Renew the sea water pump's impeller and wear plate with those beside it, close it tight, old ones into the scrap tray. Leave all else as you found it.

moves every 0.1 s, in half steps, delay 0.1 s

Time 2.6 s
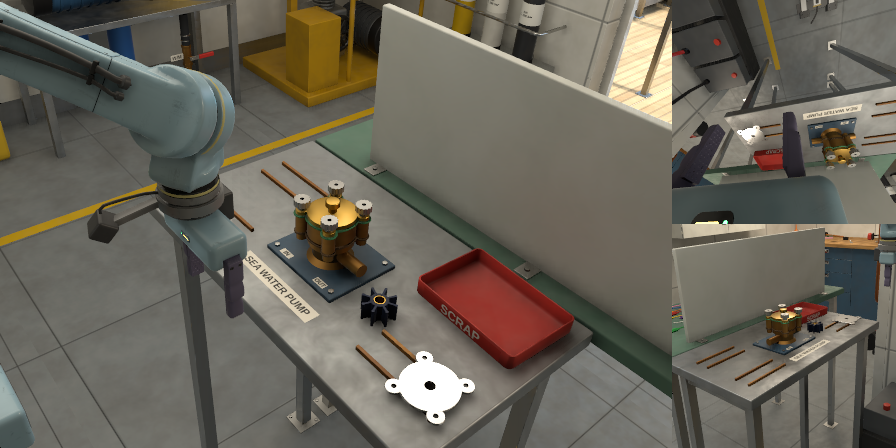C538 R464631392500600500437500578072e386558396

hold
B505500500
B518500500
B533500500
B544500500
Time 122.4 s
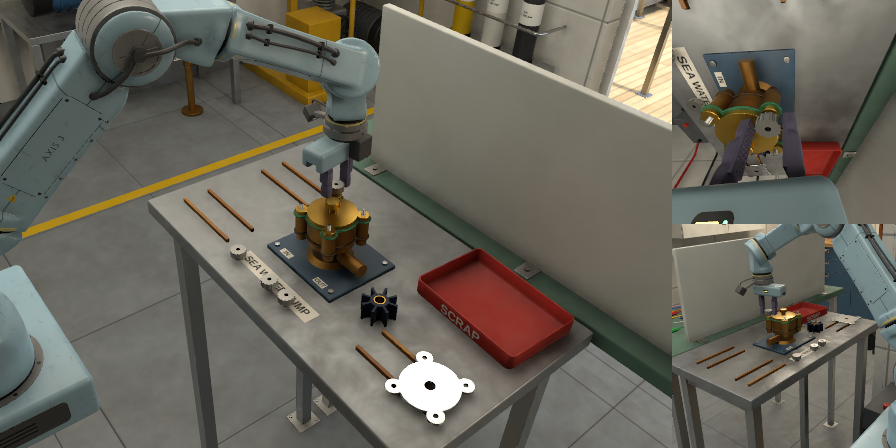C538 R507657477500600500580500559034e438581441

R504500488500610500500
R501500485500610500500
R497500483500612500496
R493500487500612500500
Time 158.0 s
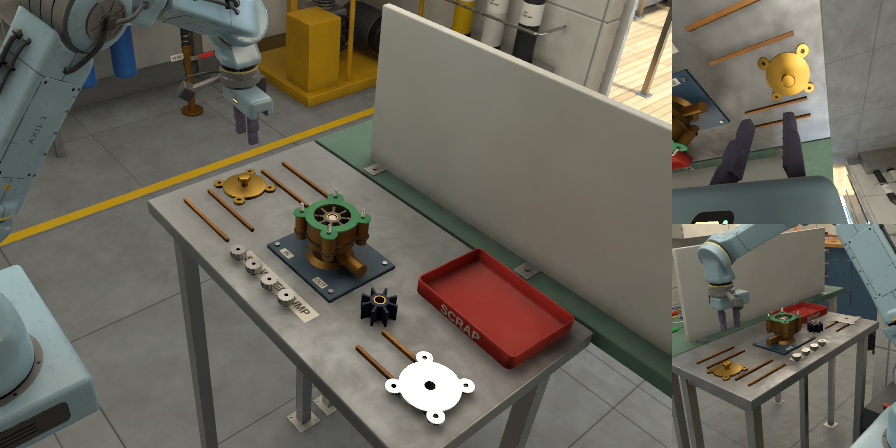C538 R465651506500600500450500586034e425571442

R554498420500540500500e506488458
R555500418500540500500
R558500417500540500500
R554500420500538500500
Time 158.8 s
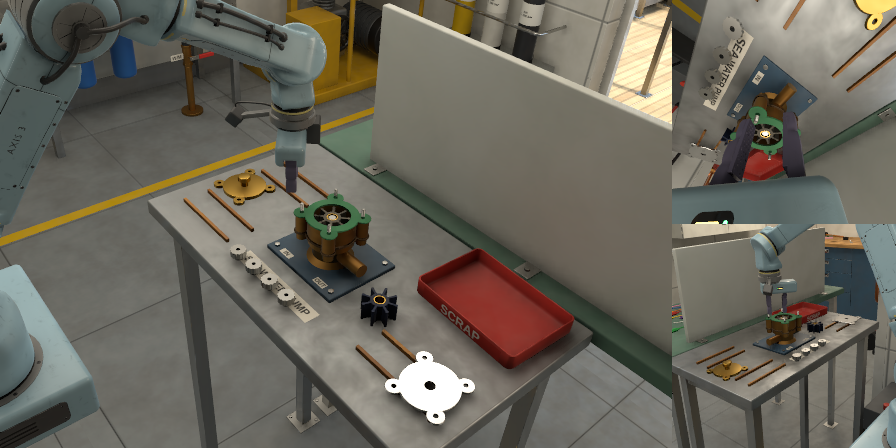C538 R488652471500600500506500600035e427569427

R515526479500510500500
R504518493
hold
R500502500
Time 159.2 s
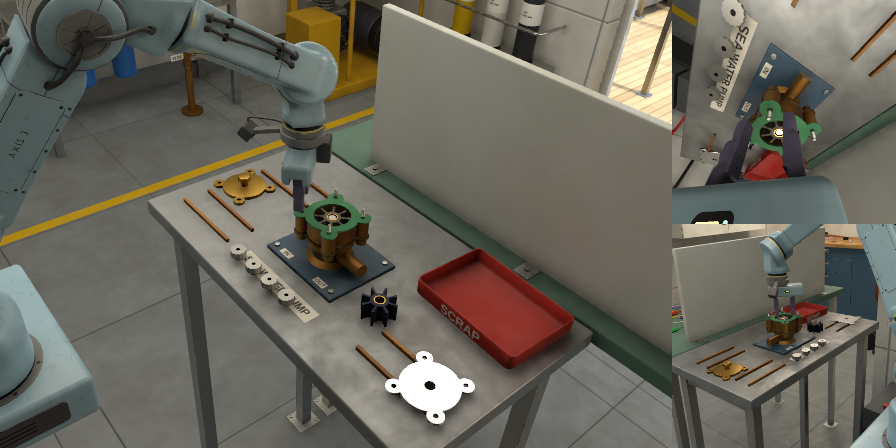C538 R490655468500600500510500599037e429570427

hold
R500500500500502500500
hold
hold
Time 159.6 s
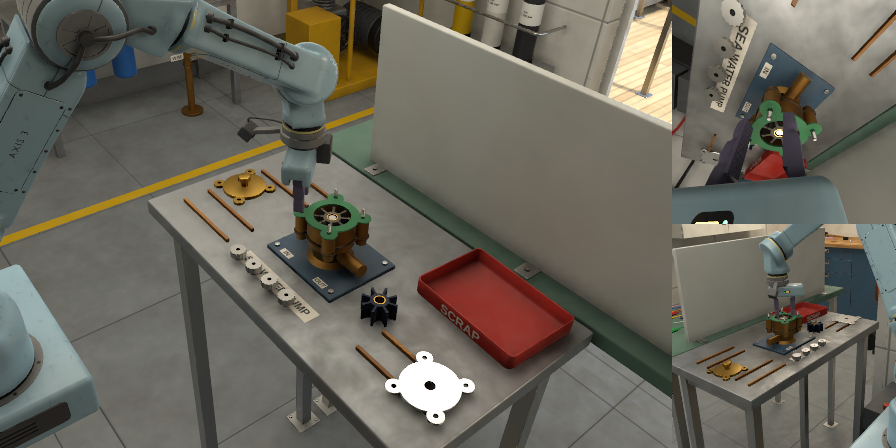C538 R490655468500600500511500599037e429570427

hold
R500518500
R500532500500500500494
R499534497
R499524493
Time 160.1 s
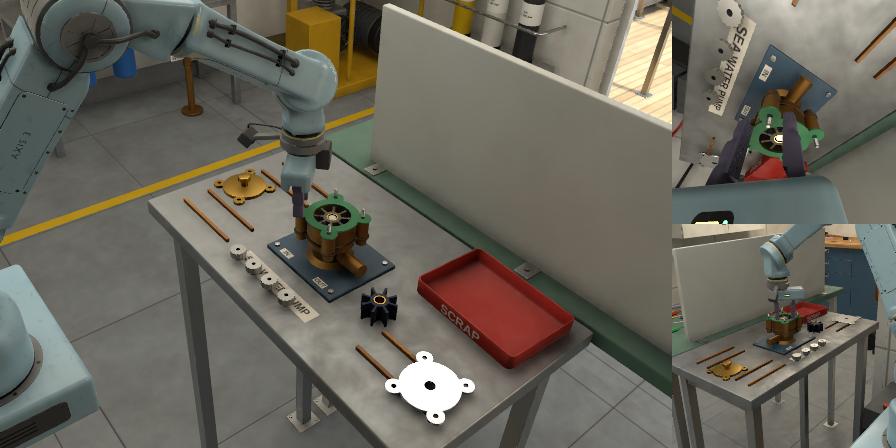C538 R490661468500600500511500599031e431571428

R499514493
hold
hold
R500500500500500500492
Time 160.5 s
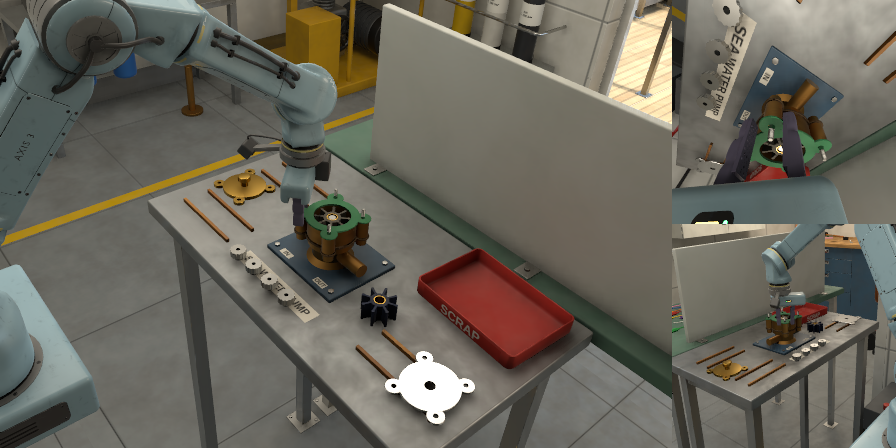C538 R490662467500600500511500599031e431571427

hold
hold
hold
hold
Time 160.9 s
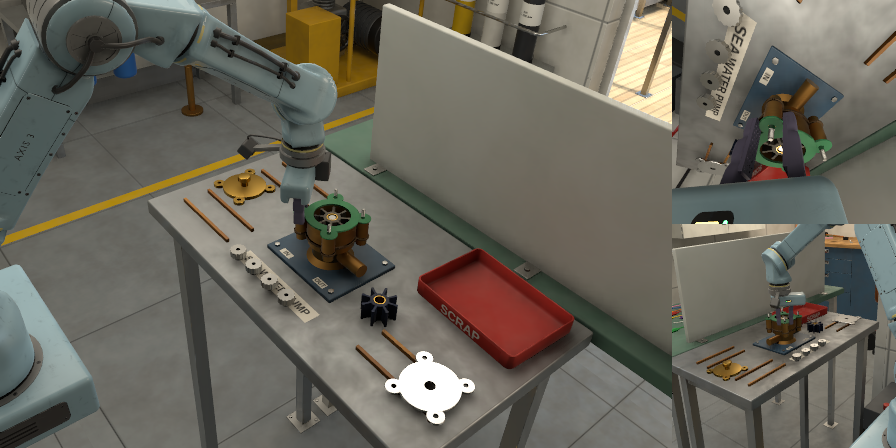C538 R490663467500600500511500599026e431571427

R500500500500500500495
hold
hold
R500486500
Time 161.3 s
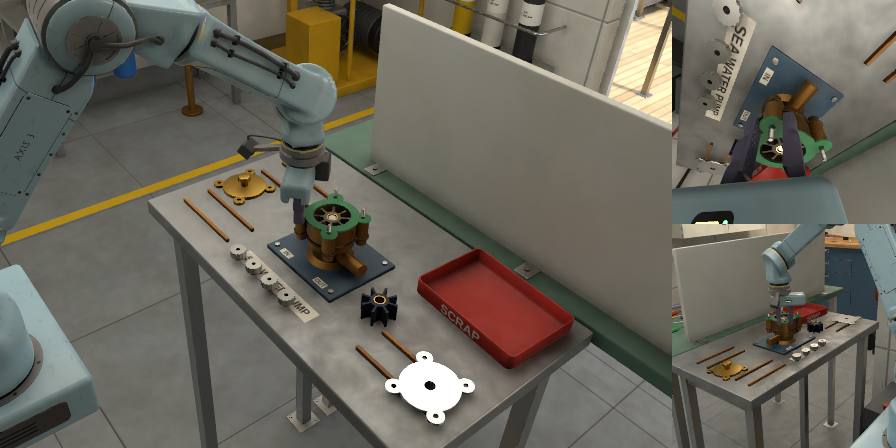C538 R490663467500600500511500599026e431571427

R500472500
R500464500
R497464501500498500500
R482462504500490500500
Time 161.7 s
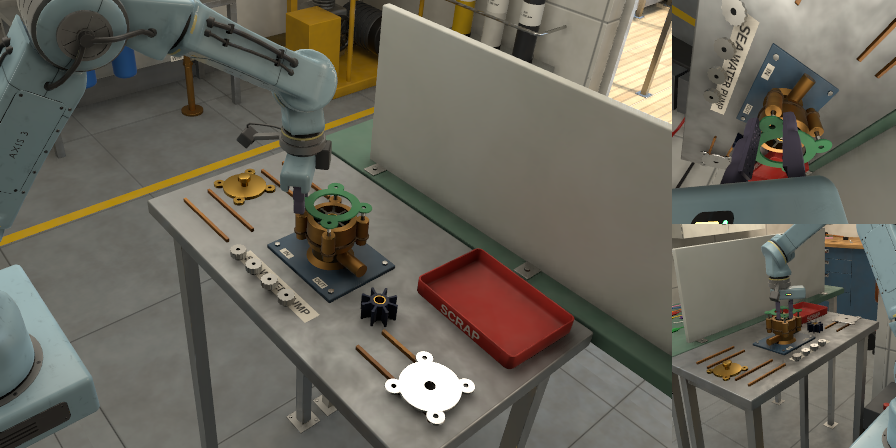C538 R490655467500600500510500599026e428569427

R463462510500482500500e468482488
R435474517500468500500e457476487
R413492521500456500500e448472492
R401498523500452500500e443472493
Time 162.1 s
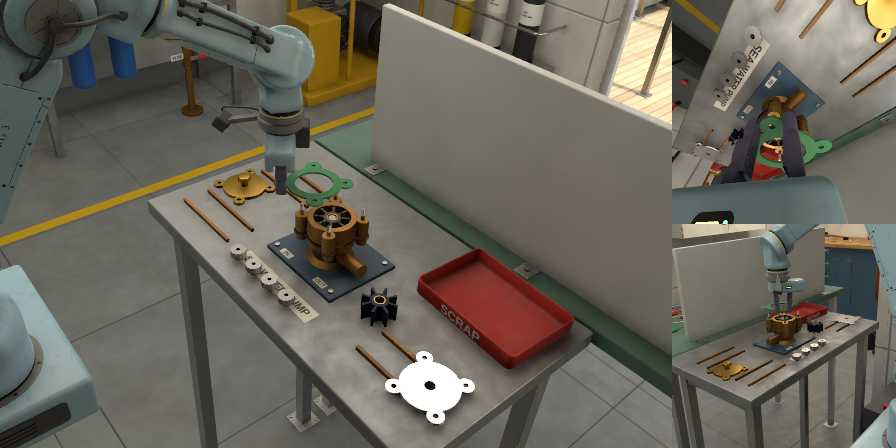C538 R474650471501600500482500598026e419564424

R398500524500450500500
R398500524500450500500
R401506523497450501500
R413530521499458502500
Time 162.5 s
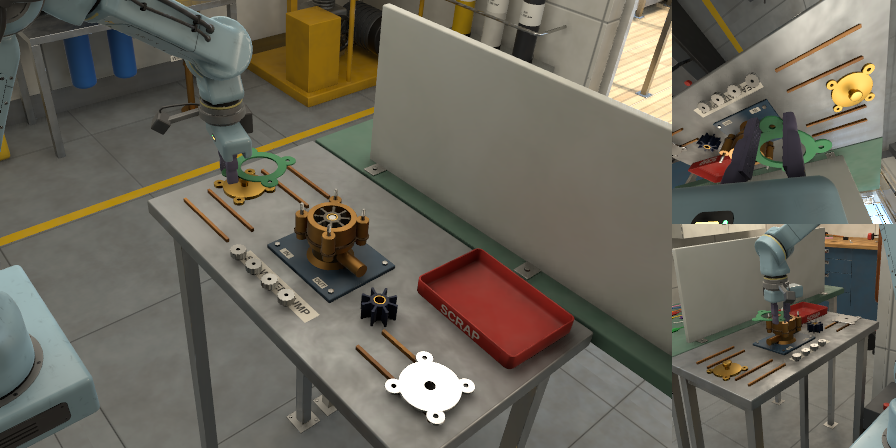C538 R454651476501600500451501587026e407559424

R430558518500466500500
R461580510500480500500
R487596503
R500598500
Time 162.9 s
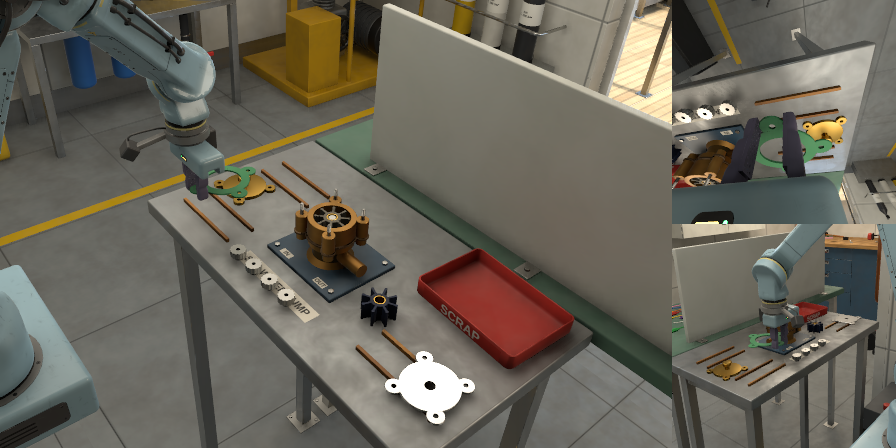C538 R445668478500600500437500578026e412562428

R500586500
R500560500
R501536498
R500516500
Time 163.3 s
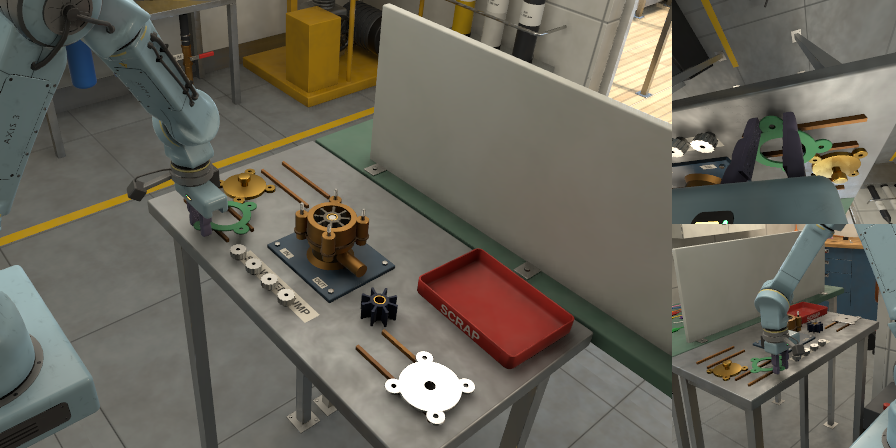C538 R445682478500600500437500578026e420567434

hold
hold
R500500500500500500510
hold
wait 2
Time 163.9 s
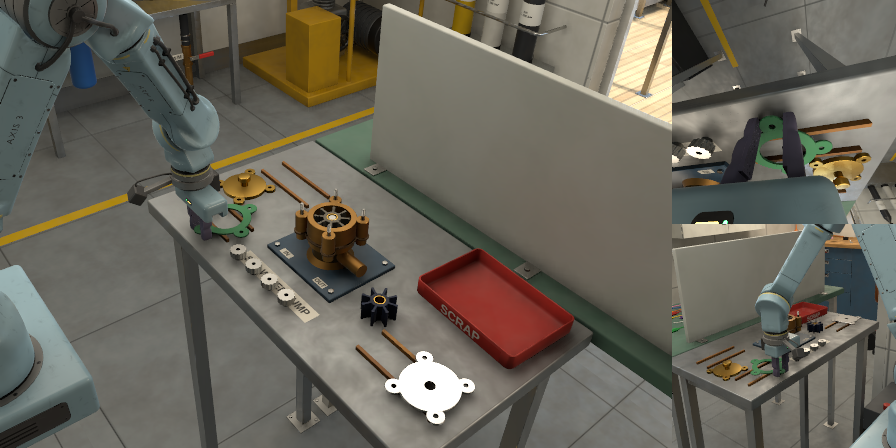C538 R445682479500600500437500578026e421567435

hold
hold
hold
hold
R498478504
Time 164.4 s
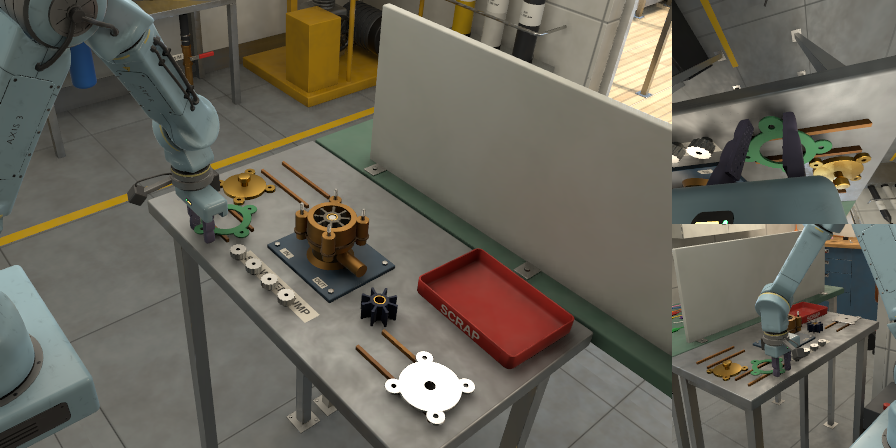C538 R445682479500600500437500578036e421567435

R497452505
R496426503
R499408502
R500398500500502500500
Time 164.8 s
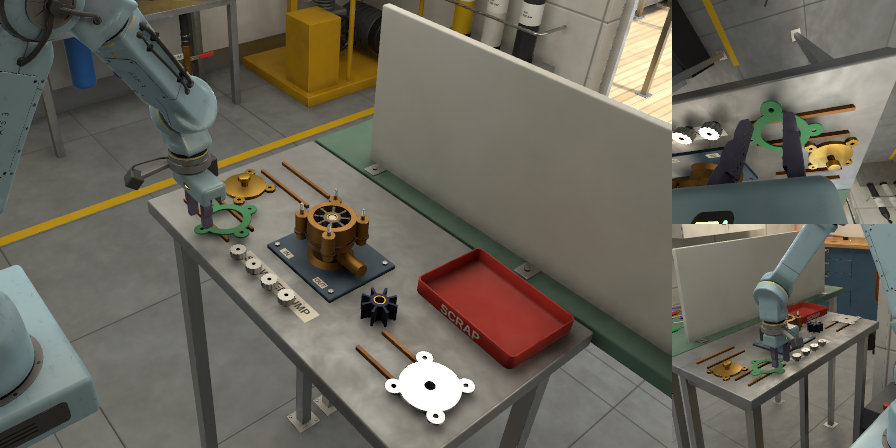C538 R444670479500600500437500578036e411561429

R505404498499508502500
R525430490496532507500e485492481
R544464484494558512500
R554490482495568515500
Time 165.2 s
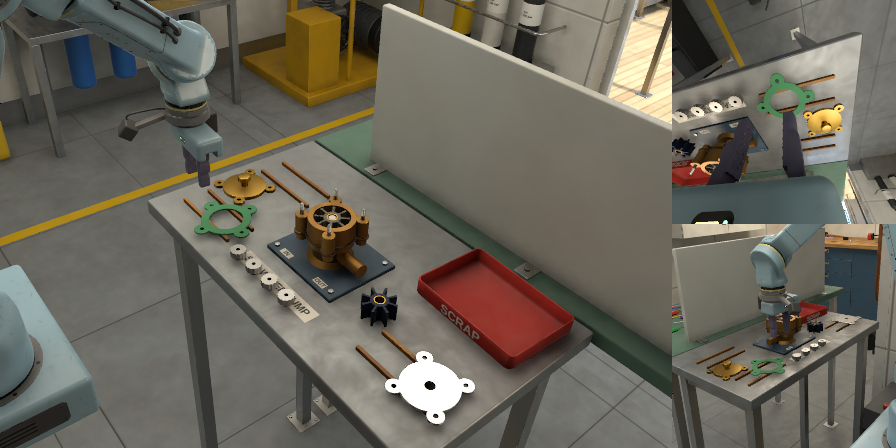C538 R449652477496600498458500591036e406559424

R551498483496570516500
R552500482498572517500
R554500482498572517500
R555500485501572516500
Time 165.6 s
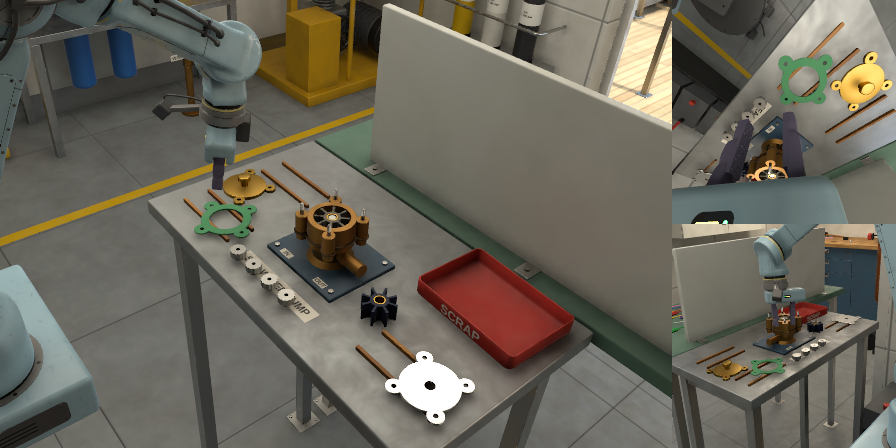C538 R459651474484599501504500600036e415562425

R555500485503572515500
R555500485506572514500
R555500485509572513500
R554500487512570513500e523510480
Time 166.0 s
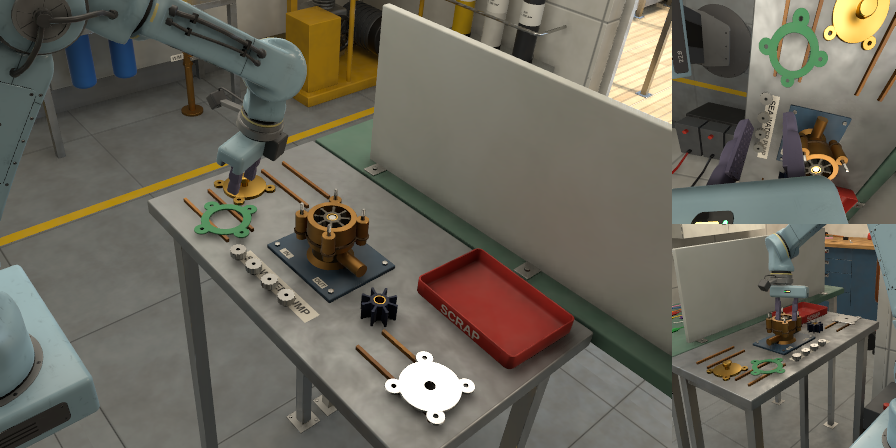C538 R471651471477596515557500582036e422565424

R556500486512572511500e522508480
R558500487513572509500e514506482
R560498488515572505500
R561498486516570504500
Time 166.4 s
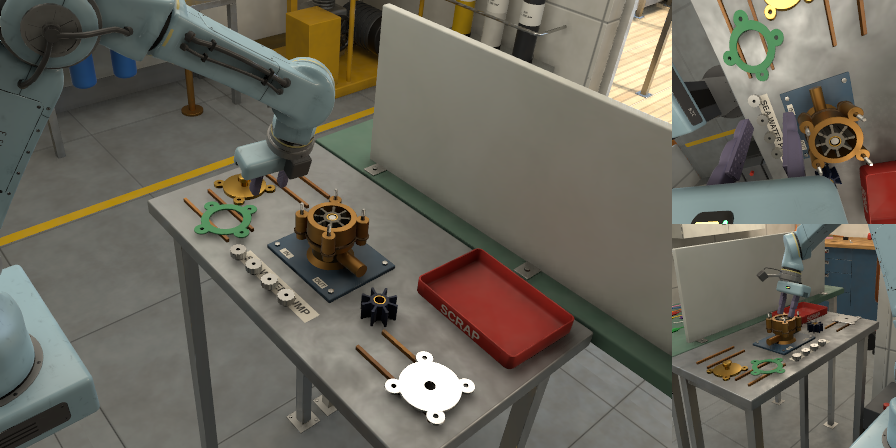C538 R484651468484592536591500541036e426567420

R562498484516572504500
R561500486515570501500
R559500485515570497497
R558510483516568495500
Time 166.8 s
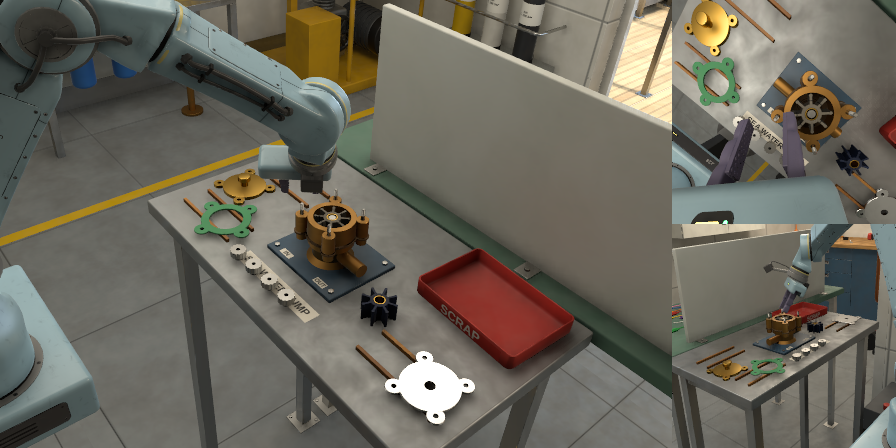C538 R498651465506587550599500487036e426567419

R553524484514560494500
R533536492506538496500
R512538499501514498500
R500524500501502498500
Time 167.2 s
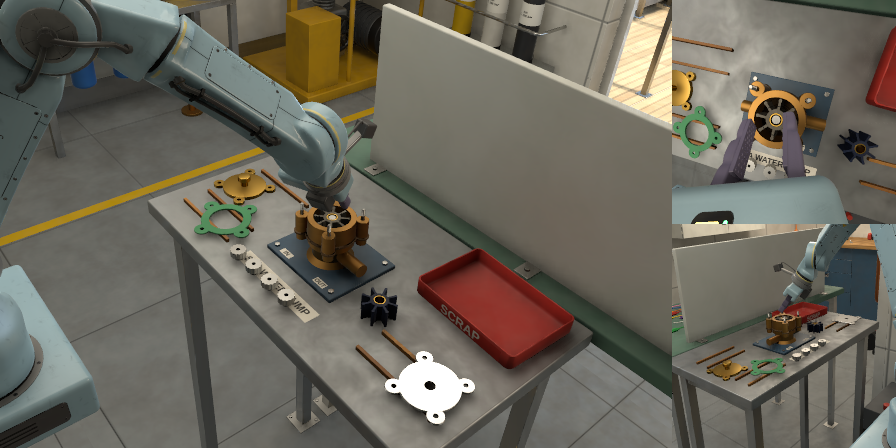C538 R507656462527582550587500452033e428568419

R499510497
hold
hold
R499500502
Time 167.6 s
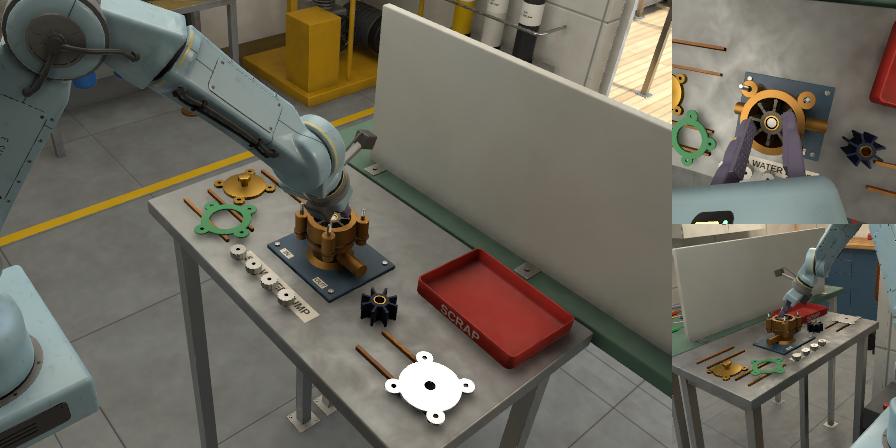C538 R507658462528582550587500451033e429569419

hold
hold
hold
R499506502
R499514502500498500500
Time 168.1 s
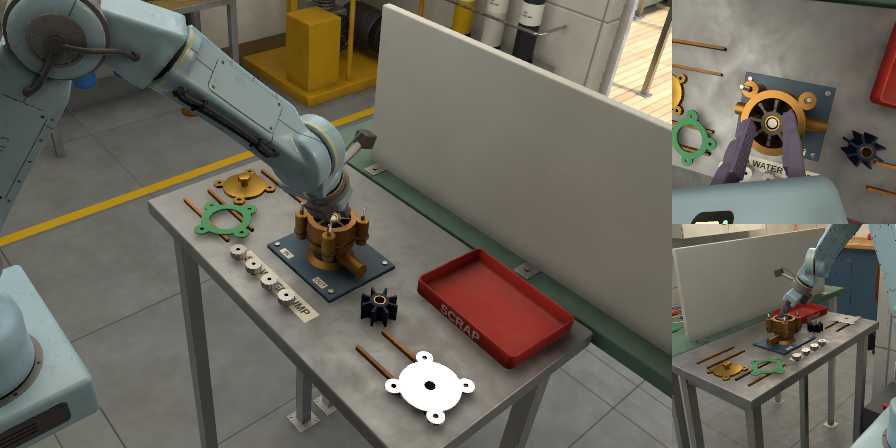C538 R507659462528582550587500452033e429569419

R499516502
R500512500500500500496
R497506501
R495502502
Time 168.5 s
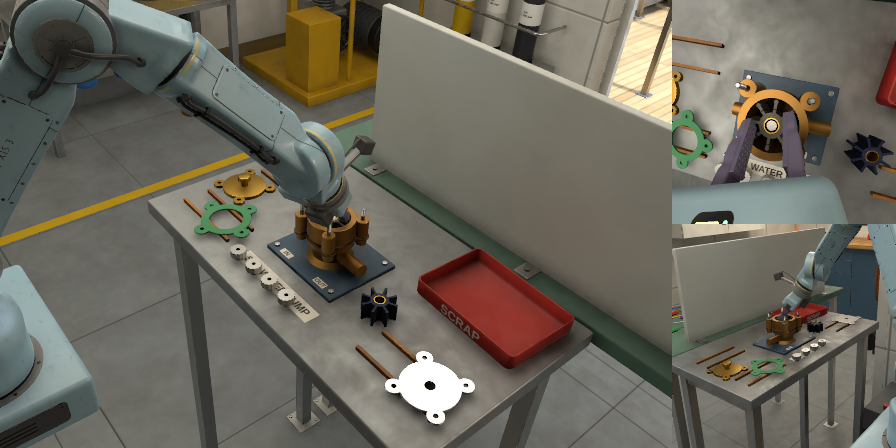C538 R506661462528582550588500452029e430570419

hold
hold
R500500500500500500493
hold
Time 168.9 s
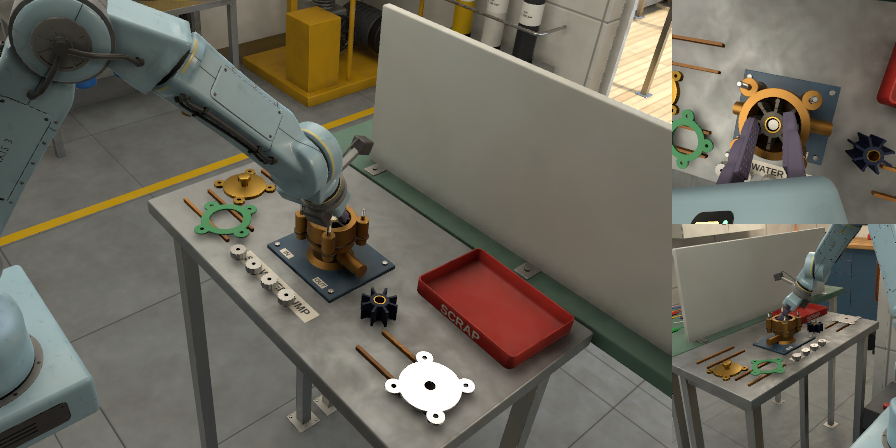C538 R506661462528582550588500452027e430569419

R500502500500500500491
hold
R500502500500500500495
hold
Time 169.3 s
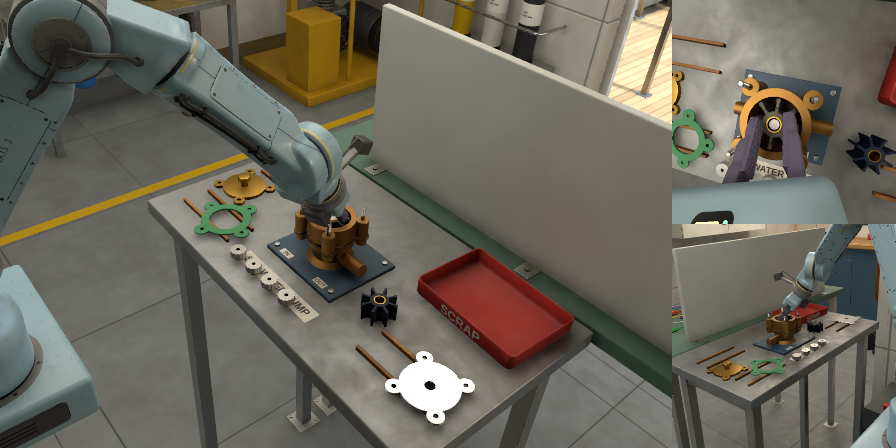C538 R506661462528582551588500452025e430569418

hold
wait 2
R500494500
R500484500
R502474501
